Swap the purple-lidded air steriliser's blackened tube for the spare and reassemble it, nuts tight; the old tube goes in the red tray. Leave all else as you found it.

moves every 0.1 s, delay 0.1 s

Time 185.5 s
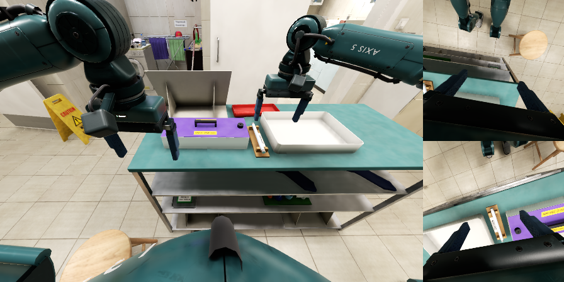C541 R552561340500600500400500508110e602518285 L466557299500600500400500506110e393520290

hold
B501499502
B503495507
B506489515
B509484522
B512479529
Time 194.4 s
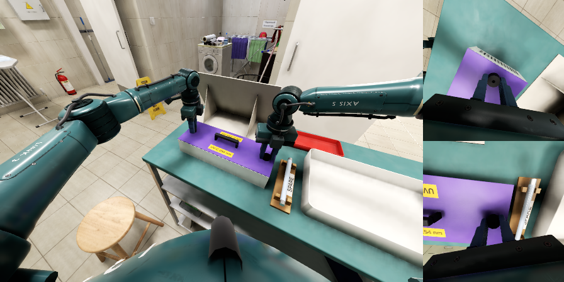C541 R551594330500600500598500480025e605519283 L480595370500600499520501598025e435543310

R500500500500449501500 L500500500501450500500
R500500500500449501500 L500499500501449500500e499500500
R499500500500449501500 L500499500501450500500
R499500500499449501500e502503499 L500500500501449500500
R500500500499449501500 L500499500501449500500
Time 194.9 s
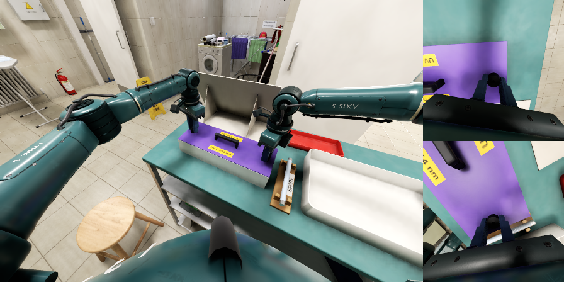C541 R551594330501600501564499577025e606522283 L480595370500600499424500565025e435543311

R500500500499449501500 L500499500501450500500e499499500
R500500500499448501500 L500499500501449500500
R500500500499449501500 L500499500501449500500
R499500500499449501500 L500499500501450500500
R499500500499449500500e500502500 L501499500501449500500e499499499
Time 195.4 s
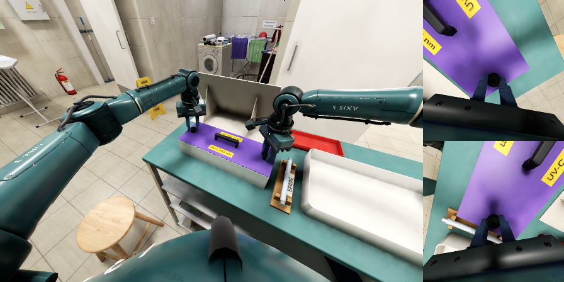C541 R551594330500600501481499598025e607524283 L480595370500600499401500483025e435544310

R500500500499449500500 L501499500501450500500
R499500500499448500500 L501499500501450500500
R499500500500449500500 L501499500501449500500
R499500500500449500500e500501501 L501499500501449499500e497500500
R499500500500448500500 L501499500501449499500
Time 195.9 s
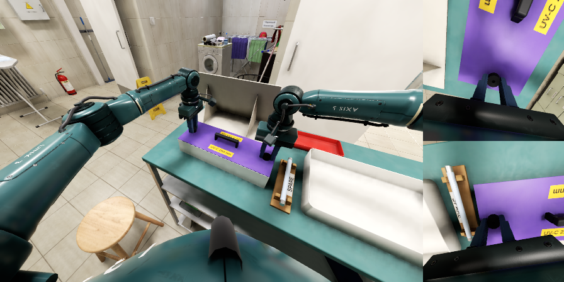C541 R551594330500600500405500530025e608526283 L480594370500600499467499406025e436545310

R499500500500448500500 L501499500501449500500
R499500500500449500500 L501499500501450500500
R499500500500453500500e500500500 L501499500501454500500
R499500500500471500500 L501499500501471500500
R499500500500490500500 L501499500501490500500
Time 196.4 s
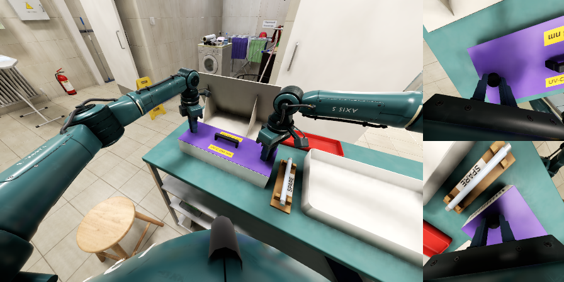C541 R551594330500600500418500442025e608527283 L480595370500600499554499416025e436546310

hold
hold
R499500500500522500510 L501499500501523500510e498497500
R499500500500544500500 L501499500501544500500
R500500500499551500500 L499500501501550500500
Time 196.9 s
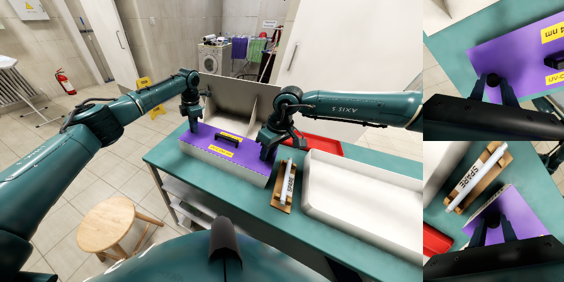C541 R550594330500600501409500459034e608527283 L481594370500600499536499407035e436546310

R500500500499551500500 L499501501500551500500
R500500500500551500500e499495500 L500501500500551501500e498496500
R500500500500551500500 L500500500500551501500
R500499500500551500500 L499499500500551500500
R500500500500551500500 L500500500499551500500
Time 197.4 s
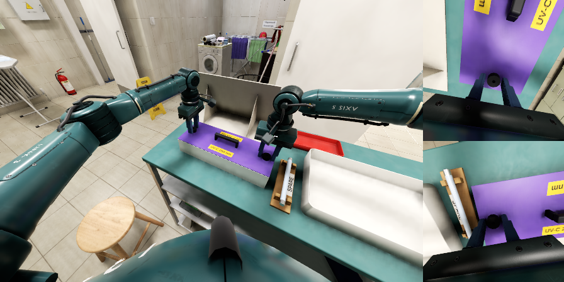C541 R550594330499600500415500553035e607526283 L480594370500600500444500417035e435544311

R500500500500552500500e499496500 L500501500499552501500
R500500500500551500500 L500500500500551501500
R500500500500551500500 L499500500500551500500e499496501
R500501499499551499500 L499500500500551500500
R500500500500551499500e498494500 L500500500500551500500
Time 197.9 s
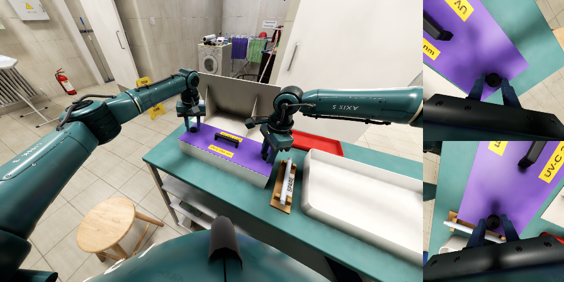C541 R551594330499600500497500600035e607524283 L480595370500600500400500501035e435544311

R500500500500551500500 L500500500500551500500
R500499500500551500500 L500499500500550501500
R501500500500551500500e498494500 L500500500500551501500
R500500500500551500500 L501500500499552501500
R500500500500551500500 L500500500499551500500e502496501
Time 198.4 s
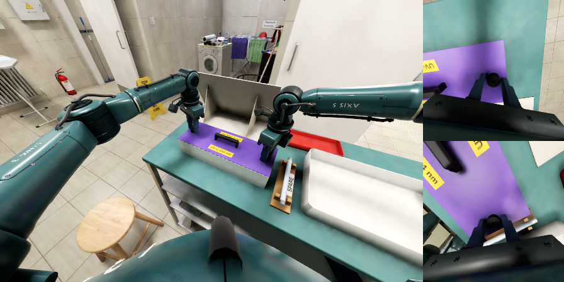C541 R551594330499600500576500566035e606521283 L480594370500600500438500578035e435543310

R500500500500551500500 L500500500500551500500
R500500500500551499500 L499500500500550500500
R500500500500550499500 L500501500500550500500
R500500500500551500500e497492499 L500500500500552500500
R500500500500551500500 L500500500500551501500e501496501
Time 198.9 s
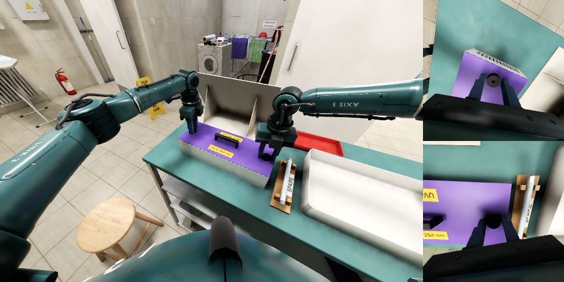C541 R551595330500600500593500465035e605519283 L480595370500600500540500592035e435543310

R500499500500551500500 L500499500500551501500
R500500500500551500500 L500500500500551500500
R500501500499551500500 L500501500500551500500
R500500500499551500500 L500500500500551500500
R500499500500548500500e495491500 L500500500500548500500
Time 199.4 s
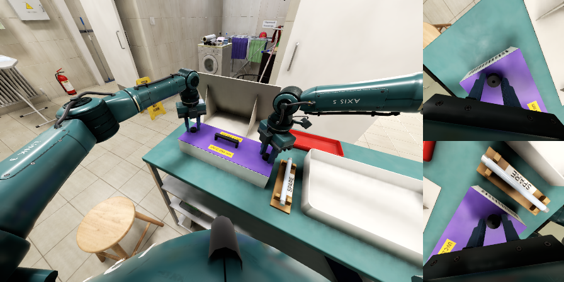C541 R551594330499600500532500405035e604516283 L480595370500600500596500528035e435542311

R500500500500529499500 L500500500500529500500
R500500500500510500500 L500500500500510500500
hold
hold
R500500500500499500486 L500500500500500500486
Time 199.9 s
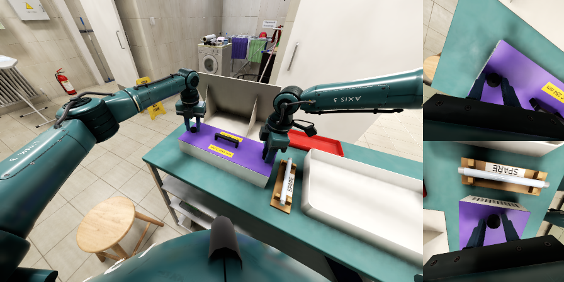C541 R551594330499600500486500401035e603513283 L480595370500600500598500482035e434542311

hold
hold
R500500500
R500500500500497500500 L500500500500496500500
R500500500500479500493 L500500500500478500493e501497501
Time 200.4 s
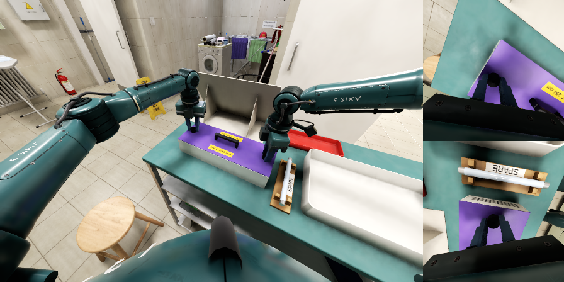C541 R551594330499600500487500401025e603513283 L480595370500600500598500483026e435542311

R500500500500459500504 L500500500500459500504
R500500500500450500500 L500500500500451500500
R500500500500448500500 L500500500500449500500
R500500500500449500500 L500500500500449500500e501500500
R500500500500449500500 L500500500500448500500
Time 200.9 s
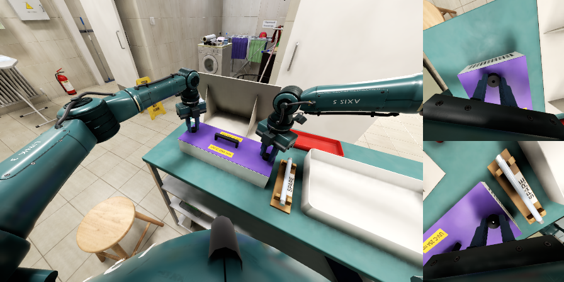C541 R551594330500600500563500423025e604517283 L480594370500600499581501559025e435542311

R500500500500449501500 L500500500501449500500
R500500500500449501500e502504499 L500500500501449499500e498499500
R500500500500450501500 L500500500501449499500
R500500500500449501500 L500500500501449500500
R500500500500448501500 L500500500500449500500
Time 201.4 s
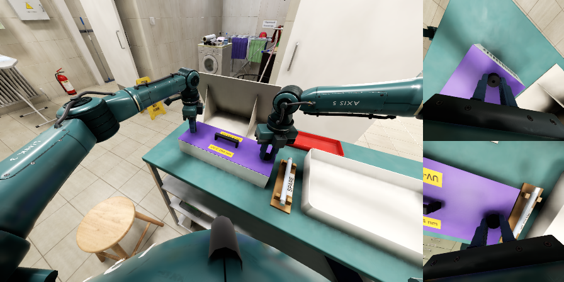C541 R551594330500600500600500499025e605519283 L480594370500600500505500600025e435542311

R500500500500448501500 L500500500501448500500
R499500500500448501500e502503500 L500500500501448500500e498499501
R499500500500449501500 L500500500501449500500
R499500500500449501500 L500500500501449499500
R500500500500449501500 L500500500500449499500
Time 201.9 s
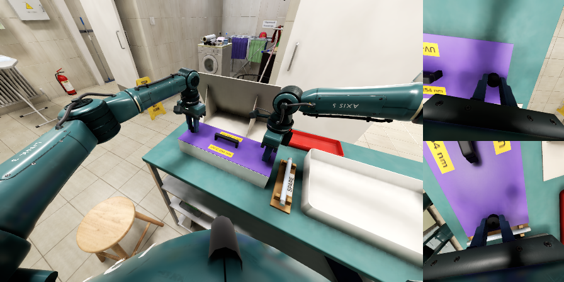C541 R551594330500600500556500583025e606522283 L480594370500600500420500560025e435543311

R499500500500449501500e501503500 L500500500500449500500
R499500500500449500500 L500500500500449500500
R499500500500448500500 L500500500501448499500e499500501
R499500500500449501500 L500500500501449499500
R499500500500449501500 L500499500501450499500
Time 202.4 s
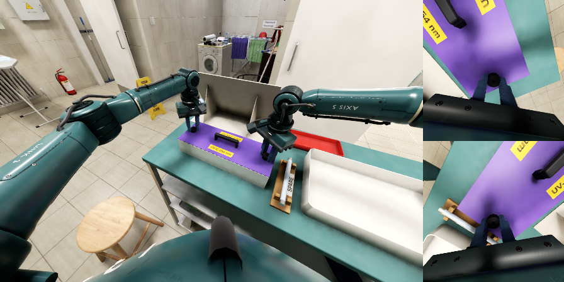C541 R551594330500600500453500588025e607524283 L480594370499600500410499457025e435544310

R499500500500448500500e500502500 L500499500500449499500e501500500
R499500500500450500500 L500499500501449499500
R499500500500449500500 L500499500501448499500
R499500500500448500500 L500499500501449499500
R499500500500449501500e500501500 L500499500501449499500e499499501
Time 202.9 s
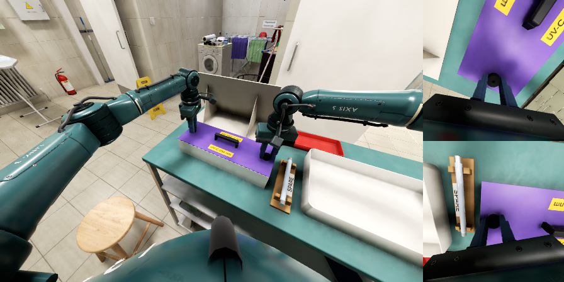C541 R551594330500600500400500510025e608527283 L480594370500600499486499401025e435545310

R499500500500449501500 L500499500501449500500
R499500500500452500500 L500499500501453500500
R499500500500470500500 L500499500501470500500
hold
hold
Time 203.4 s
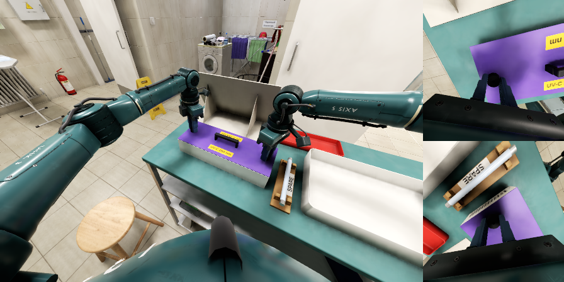C541 R551594330500600500421500439025e608528283 L480594370500600499557500418025e435546310

hold
R499500500500522501510 L500499500500522500510
R499500500500544500500e499495500 L500499500500544500500
R500500500499551500500 L500500500500550500500
R500500500500551500500 L500501501500550500500
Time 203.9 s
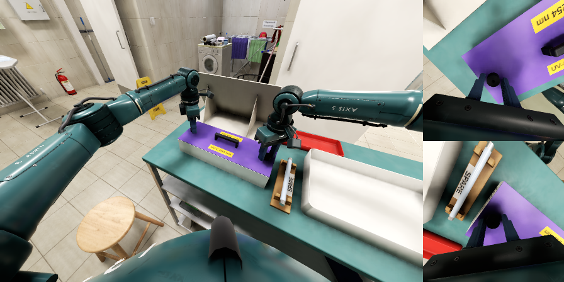C541 R550594330500600500403500477035e608527283 L480594370500600499517499402035e435545310

R501500500500551500500 L500501501500551501500e500496500
R501500500500550500500 L500500500500551501500
R500500500500551500500e499495500 L499499499500551500500
R500500500500551500500 L499501499499551500500
R500500500500551500500 L500501500500550501500
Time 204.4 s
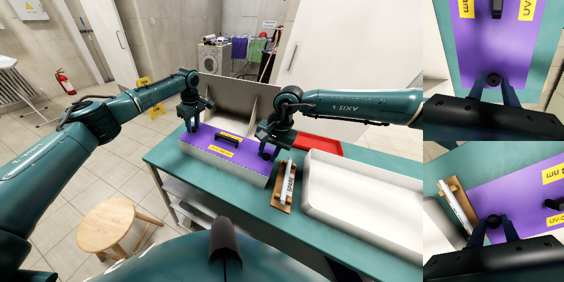C541 R551594330500600500427500568035e607526283 L480594370500600500428500431035e435544310

R500500500500551500500 L501500500500551500500
R500500500500551500500e498494500 L500500500499551500500e500496500
R499500500500551500500 L499500500500551501500
R500500500500551500500 L500499500500552500500
R501500500500551500500 L500500500500551500500
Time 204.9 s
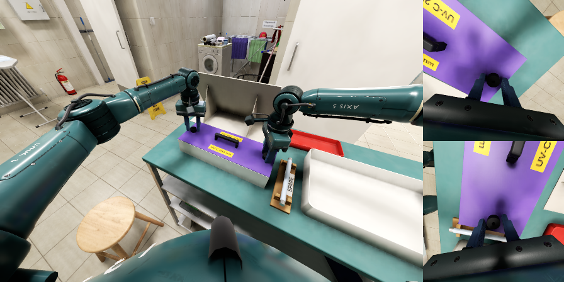C541 R550594330500600500506500600035e607523283 L480594370500600500401500511035e435543310

R501500500499552500500e498494500 L500501500500551501500
R500500500499551500500 L500500500500550501500
R499499500500551499500 L501499500499551500500
R500500500500550499500 L500500500499551500500e500495500
R500500500500550500500 L500500500500551500500
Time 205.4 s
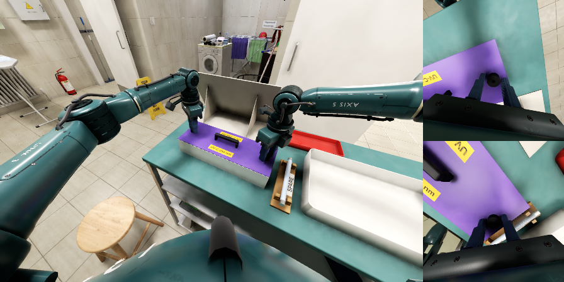C541 R550594330500600500591500541035e606521283 L480594370500600499463501593035e435543311

R500500500500551500500e498494500 L500499501500551500500
R500500500500551500500 L500500500500550501500
R500500500500551499500 L500501500500551501500
R500500499500551499500e497493500 L500501500500552500500
R500500500500548500500 L500500500500548500500
